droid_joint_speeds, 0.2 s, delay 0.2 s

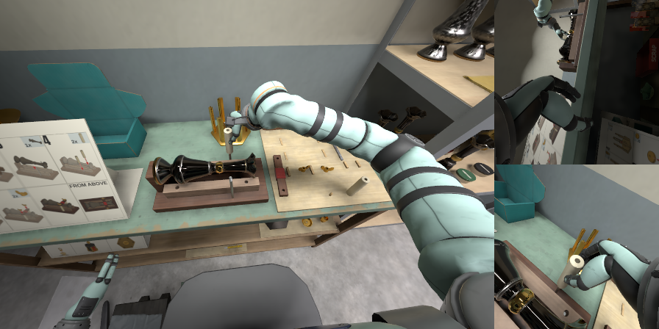R joints 72 42 -51 110 77 -87 99, 524 -2 962, -7 36 -93, 98 17 0, 15, tips 13 25 104, 18 54 106, 3 51 105. L joints 14 82 -99 116 -61 -110 143, 245 370 759, 84 22 -50, -53 59 -61, 44, tips 13 -10 104, 17 -67 105, 3 -67 105. Torso joints 208. Base. Head -6 44. Camera 160 -8 1320, 58 -8 -81, -11 -99 2

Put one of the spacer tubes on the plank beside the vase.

[-0.22, -0.07, -0.08, -0.06, -0.31, 0.19, -0.10, 1.00, 0.000, 0.000, 0.000, 0.000, 0.000, 0.000, 0.000, 0.000, 0.000, 0.00, 0.00, 0.00, 0.00, 0.00, 0.00, 0.00, 0.45, 0.000, 0.000, 0.000, 0.000, 0.000, 0.000, 0.000, 0.000, 0.000, 0.000, 0.000, 0.000, 0.00, 0.00, 0.00]
